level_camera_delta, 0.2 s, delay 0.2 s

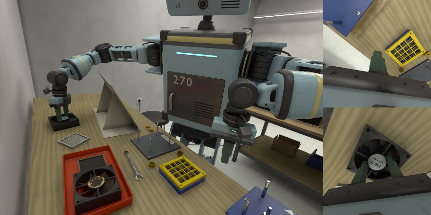R -500 388 807, 1 100 0, 4 0 100, 49. L 219 301 417, 0 100 0, -92 0 38, 0. Base. Camera 432, 3 34 94, 100 -8 0

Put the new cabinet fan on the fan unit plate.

R500470500500500500490 L500500500500500500501 B500500500
